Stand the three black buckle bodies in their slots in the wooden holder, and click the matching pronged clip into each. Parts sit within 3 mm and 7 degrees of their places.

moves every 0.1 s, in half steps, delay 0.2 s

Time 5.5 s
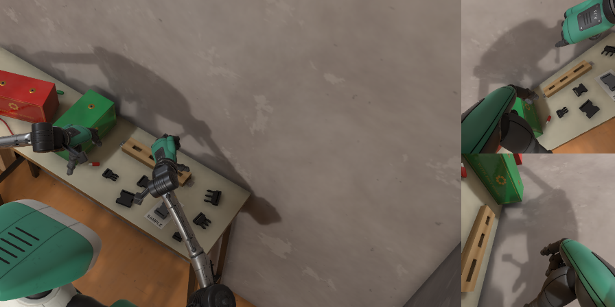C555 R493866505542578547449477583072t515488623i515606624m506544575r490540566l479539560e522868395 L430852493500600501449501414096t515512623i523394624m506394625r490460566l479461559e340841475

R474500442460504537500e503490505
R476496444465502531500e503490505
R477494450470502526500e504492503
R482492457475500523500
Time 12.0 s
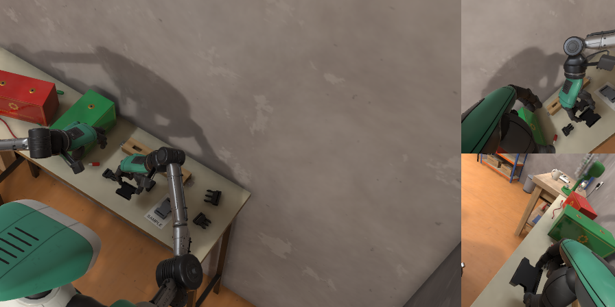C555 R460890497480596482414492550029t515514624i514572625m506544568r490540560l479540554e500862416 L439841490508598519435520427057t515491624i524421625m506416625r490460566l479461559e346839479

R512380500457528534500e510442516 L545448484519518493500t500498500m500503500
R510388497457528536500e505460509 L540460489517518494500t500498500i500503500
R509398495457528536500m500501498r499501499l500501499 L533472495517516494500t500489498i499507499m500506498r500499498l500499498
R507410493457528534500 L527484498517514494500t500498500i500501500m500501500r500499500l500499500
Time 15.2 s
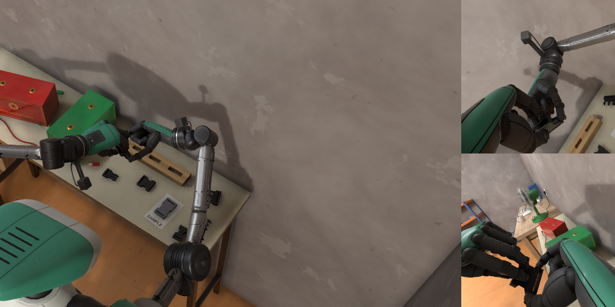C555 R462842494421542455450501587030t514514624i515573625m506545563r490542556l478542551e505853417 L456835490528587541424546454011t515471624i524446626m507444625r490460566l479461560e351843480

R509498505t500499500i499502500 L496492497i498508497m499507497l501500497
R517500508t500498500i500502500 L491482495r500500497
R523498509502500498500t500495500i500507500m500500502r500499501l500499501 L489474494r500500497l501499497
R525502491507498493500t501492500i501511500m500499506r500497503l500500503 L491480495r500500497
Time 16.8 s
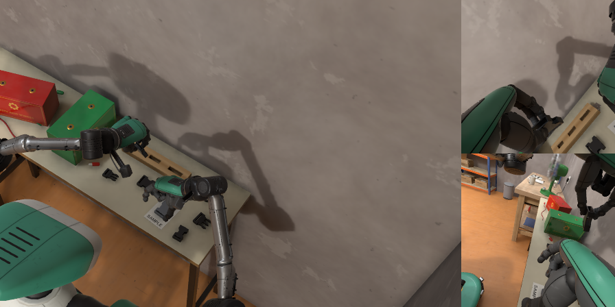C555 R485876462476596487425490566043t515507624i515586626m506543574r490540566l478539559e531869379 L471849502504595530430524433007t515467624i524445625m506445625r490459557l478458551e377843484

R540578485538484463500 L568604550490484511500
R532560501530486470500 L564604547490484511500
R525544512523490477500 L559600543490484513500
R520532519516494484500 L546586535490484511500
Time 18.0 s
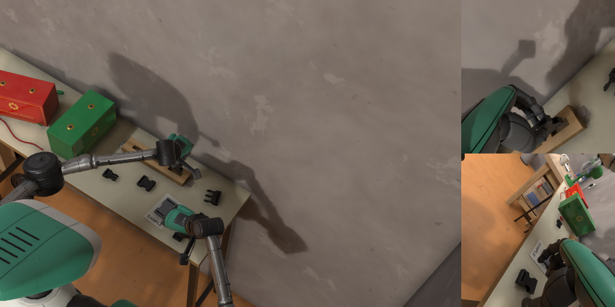C555 R500900462512597523413499550043t515507624i515586626m506543574r490540566l478539559e532873363 L494890519480597513446500416007t515467624i524445625m506445625r490458556l478458551e407851476

R498516498t500505500i500496500 L500504500498500502500
R496528497i500496500 L500510502
R496530497500502500500t500504500i500496500 L500514502496500501500
R498522500t500504500i500495500 L500514502496502501500
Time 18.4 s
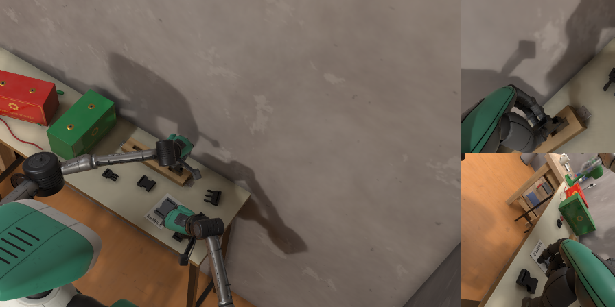C555 R499902462512597523413499550039t515510624i515583626m506543574r490540566l478539559e532874362 L494891519480597512446499416007t515467624i524445625m506445625r490458556l478458551e407851476

R498520500i500495500 L500512502
R498518500t500503500i500495500 L500508500
R500514500t500504500i500495500 L500508500
R500510500i500495500 L500508498
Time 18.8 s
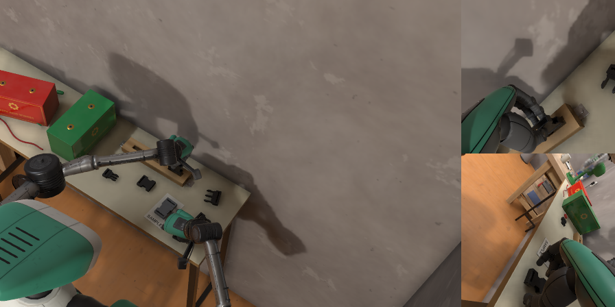C555 R499907462512597523414499551032t515514624i515578626m506543574r490540566l478539559e531876361 L494894520479597510445497416007t515467624i524445625m506445625r490458556l478458551e407852475

Rt501504500i500494500 L500512500
Rt501504500i500494500 L500514500t500487496i498508497r500499500
Rt501505500i500494500 L500516500e500500500
Rt501505500i500494500 L500514500
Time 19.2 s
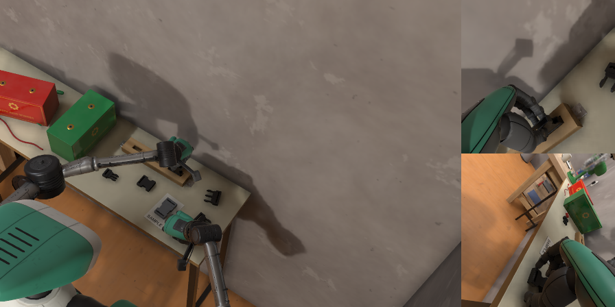C555 R499908462513597523414499551026t514516624i515571626m506543574r490540566l478539559e531876361 L494896520479597510445497416007t515467624i524445625m506445625r490458556l478458551e407853475

Rt501506500i500494500 L500508502
Rt501506500i500494500 L500506502
R498506500t501506500i501493500 L500504500
Rt501506500i501493500
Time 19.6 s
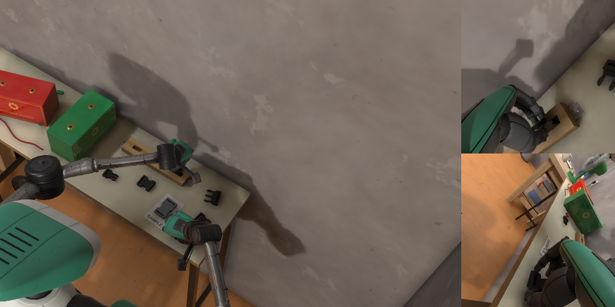C555 R499908462513597523414499551020t514519625i515564626m506543574r490540566l478539559e531876361 L494898520479597510445497416007t514467624i523445625m506445625r490457556l478458551e407853475

Rt501504499i501495498
Rt501510498i501490496m500500499r500501499l501500499
Rt502516496i503485494m500500497r500500497l501500497
Rt503518496i503484494r500500497
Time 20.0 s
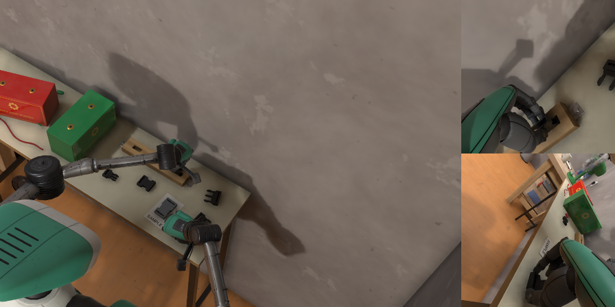C555 R499908462512597523414499551017t514520625i515561626m506544574r490540566l478539559e531876361 L494898520479597510445497416007t514467624i523445625m505445625r490457556l478458551e407853475

R500502500m500500497r500500497l501500497 Lt501490497i499506497m500505497
R498492500500498500500m500500497r500500497 L500502500t500497499i500502499m500502499
R495476503505498497500m500500497r500500497l500500498 L500500500t500501500i500499500m500499500
R490460513514496488500t502515497i502487496m500500497r500500497l500500498 Lt500501500i500498500m500498500
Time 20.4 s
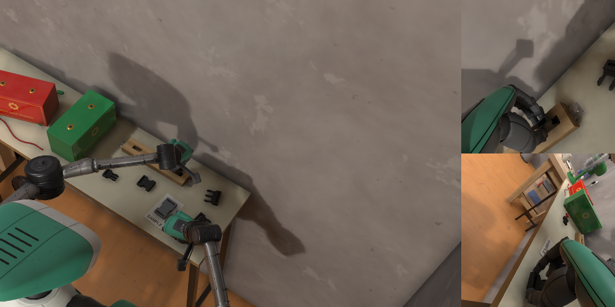C555 R499908462512597523414499551015t514521624i516560625m506544570r490540562l479539556e531876361 L494899520479597510445497416008t514468624i523445625m506445624r490457556l478458551e407853475

R481452524521494477500t501510499i501492498m500500497r500501497l500500498 L498496500t500501500i500498500m500498500
R468450540530490470500t501509499i501493498m500500497l500501498 L498482500t500502500i500497500m500497500
R458450555535488465500t501508499m500500497 L498466500t500505500i500493500m500493500r500501501l500501501
R450456568538488463500m500501498r499502499l500501499 L498442502494500499500t501510500i500486500m500486500r500502504
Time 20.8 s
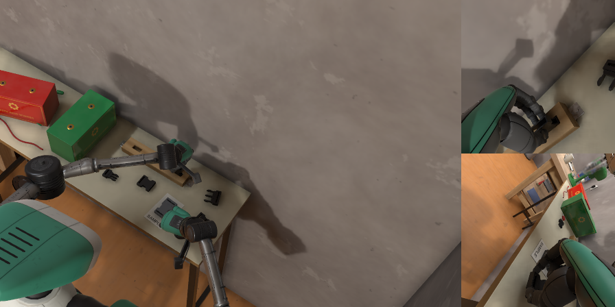C555 R497900466522592533412504548016t515522624i516561626m507544566r490540558l479540553e531875364 L494898520479597510445497416012t514470624i523443625m506443624r490457556l478458551e407853475

R447460577538488463500t501510498i501490497l500501499 L494422501486498498500t501512501i500485501m500485501r500501503l500502505
R446466581538488463500t501512498i501489497m500501499 L486398502474498498500t501507501r500501507l500501504
R448470582538488463500t501513497i501487496r500501499 L476386499462498499500t500502500i500495500l501502504
R453474574535488465500t501515497i502485495 L460394494450498497500m501498500r500501504l501501503
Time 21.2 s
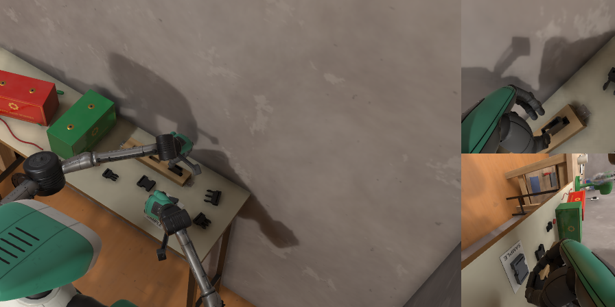C555 R488891481539572557411515542016t515522625i516561626m507545564r490542557l478541552e526876377 L493886519480598504446492416038t515481625i523428626m506428625r490459560l478460554e408847476

R461478565533488466500t501516496i503484494 L451420489444496496500r500500502
R473484551530490470500t501517496i503483494 L451458487446496496500l500500502
R483488536526492475500m500500499 L462492486452498497500r500500501
R493490523519494482500 L476512486464498497500
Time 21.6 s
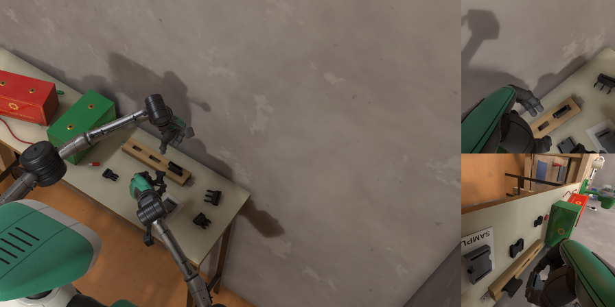C555 R479885496549545575413528540016t515522624i516561626m507545563r490543556l478541551e521877387 L485866517483594470447466423041t515481624i523425625m507425625r490460565l479462558e408839477

R498488516514494488500t501514497i502486495l500501499 L486518488474498498500l500499501
R499490510t500509498i501491497 L491514491
Rt501508499i501492498m500500501 Le495498503
R500500500l501499501 L500500500500500500500
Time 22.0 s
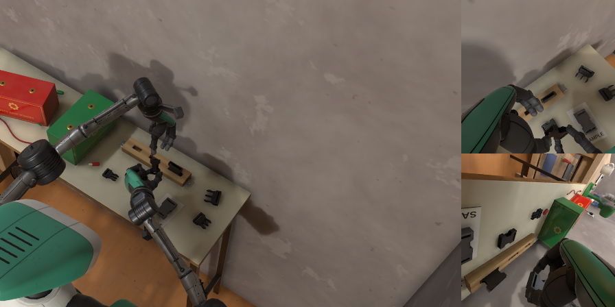C555 R478882502550530581415533540016t515522624i516561626m507545562r490543556l478542551e520877388 L481868513485585449447449432041t515481624i523425625m507425625r490460566l478461559e407840478

Rr500500501
Rt500508498m500499501
L498500498498500500500t500497500i500502500m500503500
L495506495492496499500t500495500i500504500m500505500
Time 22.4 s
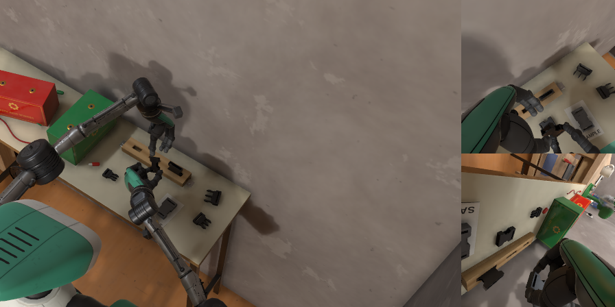C555 R478882502550530582414533540017t515522625i516561626m507545563r490543557l478541551e520877388 L480868513485584448447449432041t515481624i523425625m507425625r490460566l478461560e406839478

R498500500500500498500 L489514492488494498500i500504500m500505500
L490522488490496499500t500496500i500504500m500505500
L492524485t500496500i500504500m500505500
R500498498 L496520485i500504500m500505500
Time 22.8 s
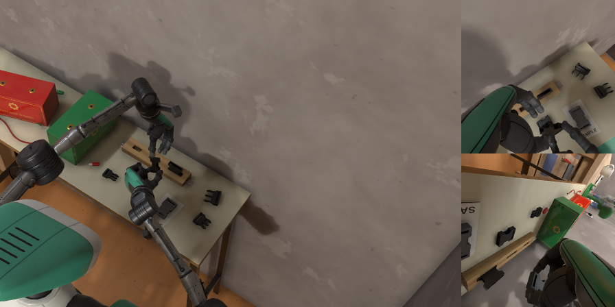C555 R478882502550529582415534540016t515522624i516561626m507544564r490543557l478541552e519878388 L479870512487581443448446434032t515477624i523429625m507430625r490460566l478461560e405842478

L498514488t500496500i500504500m500505500
Lt500496500i500504500m500505500
Lt500496500i500504500m500505500
Lt500496500i500505500m500505500
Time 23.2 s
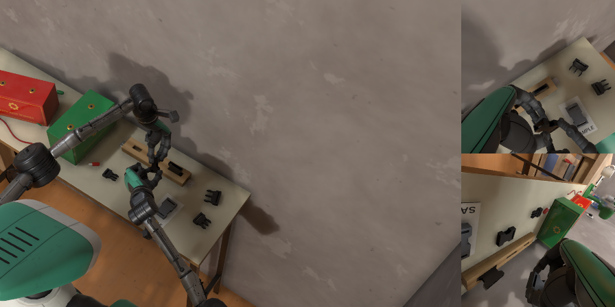C555 R478882502550529582415534540016t515522624i516561626m507544564r490543557l478541552e520877388 L478874509487581443448445435022t515472624i523434625m507436625r490460566l478461560e402846479

Lt500496500i500505500m500505500
Lt500496500i500505500m500505500
Lt500496500i500505500m500505500
Lt500501500i500505500m500500499
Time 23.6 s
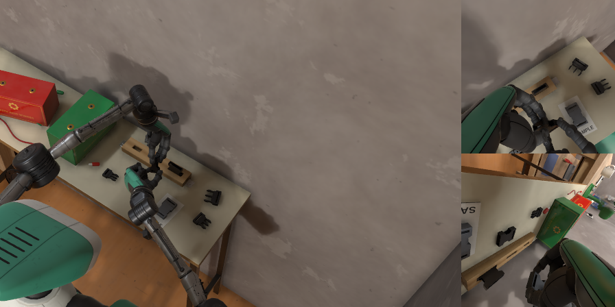C555 R478882502550529582415534540016t515522624i516561626m507544564r490543557l478541552e520877388 L478874509487581443448445435012t515468624i523440625m507442626r490460566l478461560e402846479

Li500505500
Lt500495499i500501500m499503499
Lt501487497i499502499m499507499r500500498l501500499
Rt500506499i501493498 Lt501482495i499505497m499508497r500500497l501500497
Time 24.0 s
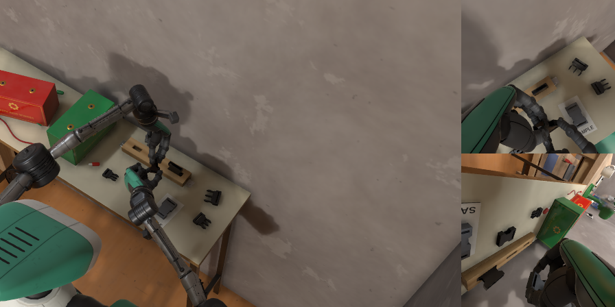C555 R478882502550529582415534540016t515522624i516561626m507544564r490543557l478541552e520878388 L478874509487581443448445435010t515469625i524445626m507443625r490460566l478461560e402846479

Rt500502500i500498500 Lt502482494i498508497m500509496r500500497
R498500498t500499500i500501500 Lm500510495r500500497l501500497
R497500494t500499500i500501500 L500498502r500500497
R495500489t500499500i500502500 L499494504i499508497r500500497l500500498
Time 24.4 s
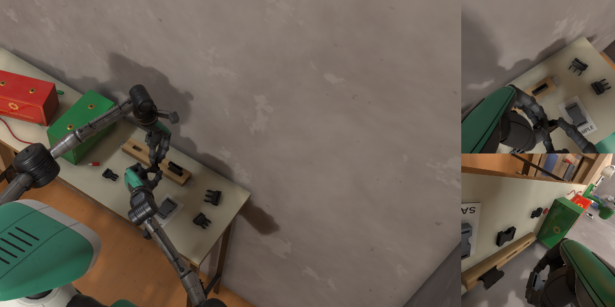C555 R478882502550529582415534540017t515521624i516562626m507544564r490543557l478541552e520878388 L478874509487581443448445435007t515466625i523444626m507444626r490460563l479461557e402846479

R493498481t500498500i500502500 L498484512t501484495r500500497l500500498
R488498470500502502500t500495500i499507500m500500502r500499501l500499501 L497476520
R488498458499506506500t500490500i499515499r500498504l500499504 L496470528506500499500r500499498l500499498
R491496450499512510500t501486500i500519499m500499507r500500504l500499503 L493472533514500500500
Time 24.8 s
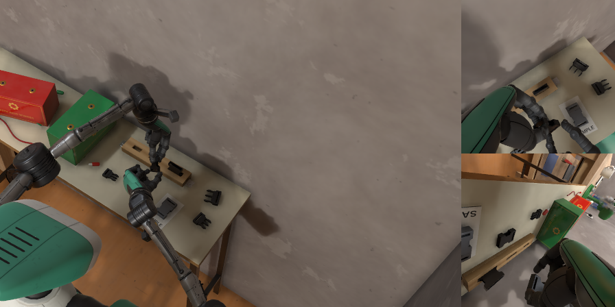C555 R476882499550529582415534540021t515519624i516564626m507544564r490543557l478541552e520879386 L478872511487581443448445435007t516466625i524444626m507444626r490460559l479461554e404843479

R504492446499522520500t500484500i500518499m500499507r500499503 L484478544526500502500
R519486448498532530500t500491500m499500506r500500502l501498503 L474490553536502503500r499499498l500499498
R543480454497540536500t500497500i500505500r500500502 L463510559542502502500
R562474462497544538500t500502500m500500502r500500502 L457530561546502502500
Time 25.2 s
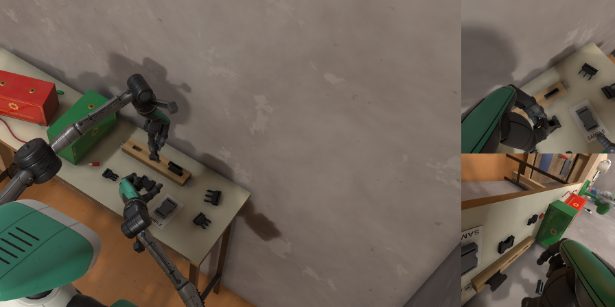C555 R476881488555535576416525549048t515502624i515586625m507543572r490541561l478540555e519883380 L476868519486587453448453428007t516466625i524444626m507444626r491459558l479460552e402840480

R577472470497546538500t500504500r500500502l500500501 L455550558546502502500i498507497r500498499l500499500
R586472480497546538500r500500502l500501501 L459560551544502502500
R589472488497544538500 L466564538540502502500e435538505
R584474494497544538500r500499501l500501501 L474560525536502501500
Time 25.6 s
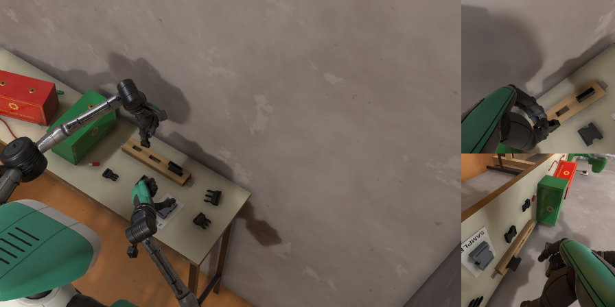C555 R489877480563553557431505572048t515503624i515589625m506543574r490541564l479538558e519885375 L468875533484597483448477418007t516466625i523444625m507444626r490458556l478458551e389847482

R565478497497540534500r500499501l500500501 L484554514528502500500
R548482501496534530500 L489544509522502501500
R530488502497526524500 L494536503516502500500
R518492503498520516500 L496528501
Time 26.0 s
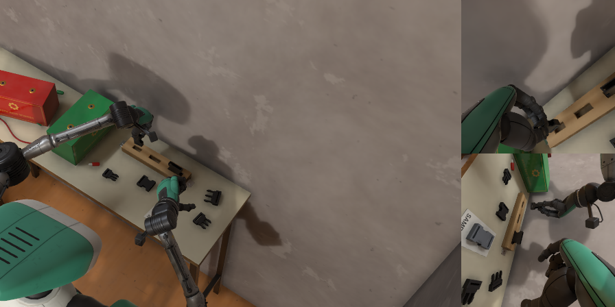C555 R504873478561570538455491589047t515504624i515589625m506543574r490540566l478539559e518885378 L463887538484598506447496415007t516466625i523444625m507444626r490457556l478458551e380853482

R508496501501512508500 L498518500504500501500
hold
R500500500500500500500
hold
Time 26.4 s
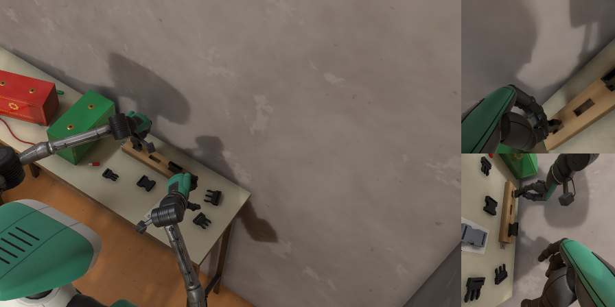C555 R508872478557576530467488594047t515504624i515589625m506543574r490540566l478539559e517885380 L462892539483598512446501416007t516466625i523444625m507444626r490457556l478458551e378855482

L500498500
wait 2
L502502500499504504500t500484495m498510495
L502506502499506506500
L502508502499504506500
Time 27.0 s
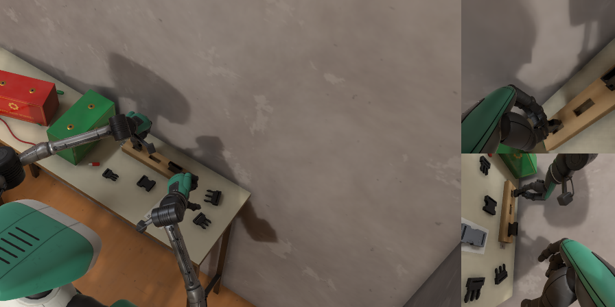C555 R508872478557576530467488594047t515504624i515589625m506543574r490540566l478539559e517885380 L462892539483598512446501416007t516466625i523444625m507444626r490457556l478458551e379855482

L498510502
L498510500
L498510500
L500512500
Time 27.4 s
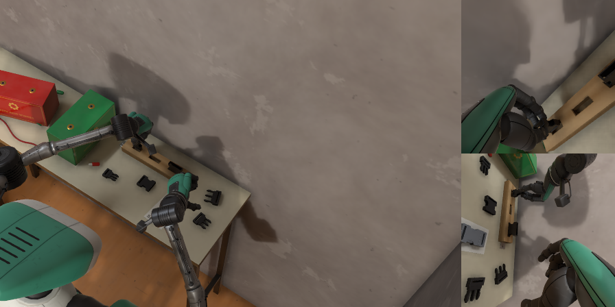C555 R508872478557576530467488594047t515504624i515589625m506543574r490540566l478539559e517885380 L462894540480597512444499417007t516466625i523444625m505445625r490457556l478458551e380856482

L500516500
L500518500
L500512500
L500508500
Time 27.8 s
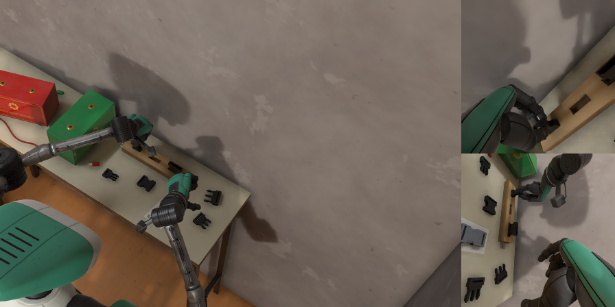C555 R508872478557576530467488594047t515504624i515589625m506543574r490540566l478539559e517885380 L462896540480597512444499417007t515466625i523444625m505445625r490457556l478458551e380857481

L500504500
L500502500
Lt499484495i500506498
hold
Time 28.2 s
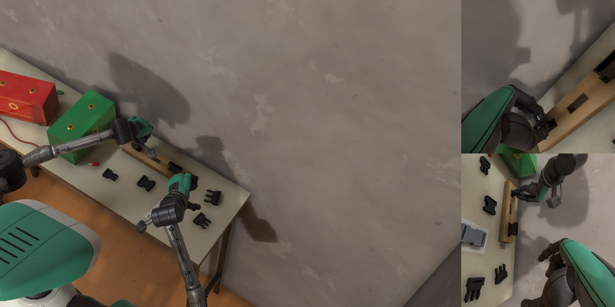C555 R508872478557576530467488594047t515504624i515589625m506543574r490540566l478539559e517885380 L462898540480597512444499417007t515466625i523444625m505445625r490457556l478458551e380857481

hold
L500500500t500492498i499503499m500505498
R498500500500502502500 L500498500t501500500i499500500m500501500
R493502507499514510500 Lt500501500i499499500m500499500
R481504518499528518500 L498494500t500501500i500498500m500498500
R460514539498538526500 L496484499t500501500i500498500m500498500
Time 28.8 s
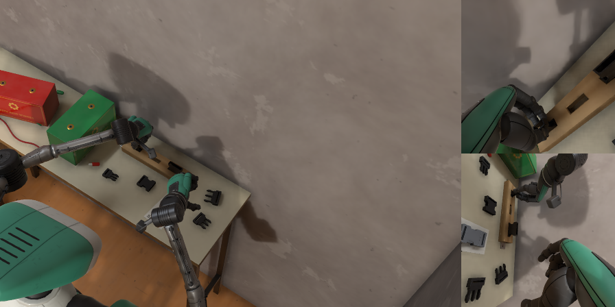C555 R507872479556578528470488595047t515504624i515589625m506543574r490540566l478539559e516885381 L462898540480597512444499417010t515468625i523443626m506444626r490457556l478458551e380857481

R440524556498542530500e438496578 L492468499498502498500t500502500i500497500m500497500
R422534568496542530500e446478581 L480452497491502495500t500507500i500492500m500491500r500502504l501502502
R415540571496540528500e461460579 L462440495483502492500t500511499i500487500m500486499l500501503
R415546573498540526500e463454574 L437428487477502489500t500511499i500486500m500486499r500502507l501502505
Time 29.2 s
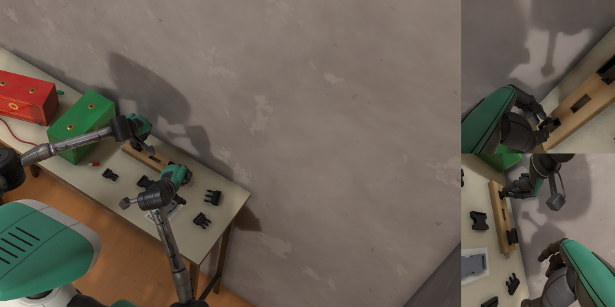C555 R496877488545589512501487599047t515504624i515589625m506543574r490540566l478539559e505884396 L461892539481598510443498418018t515471625i523439625m506439626r490458557l478459552e377855482

R417550571498540526500e444464567 L414426480475504488500l500501504
R422552566498538526500e435468560 L396428477474504486500t500503500m501496500r500500504l500500502
R429554559498536526500e444464551 L388438476472504486500r500500502l500500502
R449550547501534524500e460464539 L392450477471504488500r500500502
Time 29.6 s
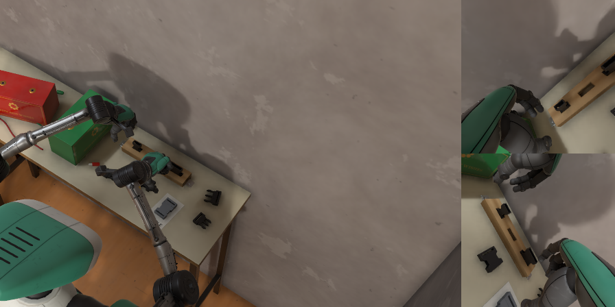C555 R479888502530596499530492595047t515504624i515589625m506543574r490540566l478539559e495876410 L445878535490599495441490420042t515482624i523425625m506425625r490460564l478460557e362851482

R465544533501530520500e472472528 L406462477473504488500r500500502
R481540520500522516500e488482516 L428472482473504488500l500500501
R490532511501514510500e499488508 L449482489477504489500
R497518504e504492503 L472490496485502494500
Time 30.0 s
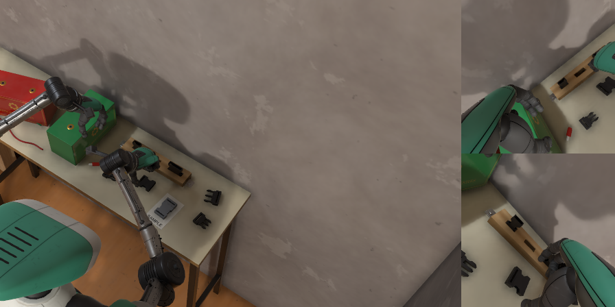C555 R470897509515599494550498586047t515504624i515589625m506543574r490540566l478539559e488870417 L426870530498597478437482424042t515482624i523425625m507425625r490460566l478460558e347849477

R500506500502502502500 L490498499l501500501
hold
Ll501501501
R500502500t500503500i500497500
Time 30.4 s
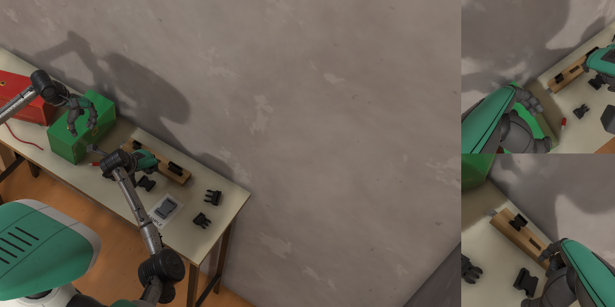C555 R470900510513599494553498585047t515504624i515589625m506543574r490540566l478539559e489869417 L423869529501596471436479426042t515482624i523425625m507425625r490460566l479460559e345848477

R494514503498500500500t500505500i500495500e499496504
R491528505i500495500e499490506
R494530503t500504500i500495500e503492505
R498524502t500504500i500495500e506494501
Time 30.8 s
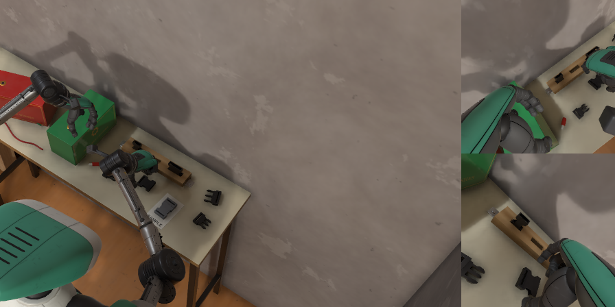C555 R469903510513599493553499585040t515509624i515584625m506543574r490540566l478539559e489868417 L423869529501596471436478426042t515482624i523425625m507425625r490460566l479461560e345848477

R498522498t500504500i500495500e506498499
R500518500t500504500i500495500e506496499
R500516500t500503500i500495500e506496501
R500512500t500504500i500495500e506496501
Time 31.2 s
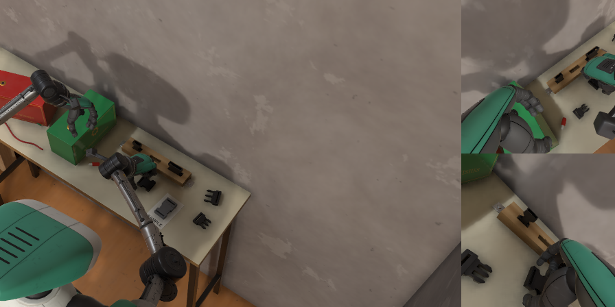C555 R468908511513599493553499585033t515513624i515578625m506543574r490540566l478539559e490867417 L423869529501596471436479426042t515482624i523425625m507425625r490460566l479461560e345848477

Rt500504500i500495500
R502506498500502500500t501504500i500495500
Rt501505500i500495500
Ri500495500
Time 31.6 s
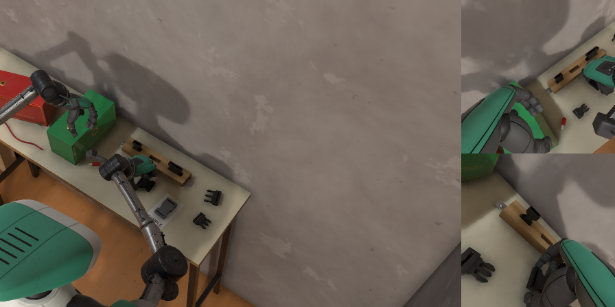C555 R468908511512599493553499585028t514515624i515573626m506543574r490540566l478539559e490866418 L423869529501596471436479426042t515482624i523425625m507425625r490460566l479461560e345848477

R502506500500500500500t501506500i500494500
Ri500494500
Rt501506500i501493500
Rt501504500i501494499
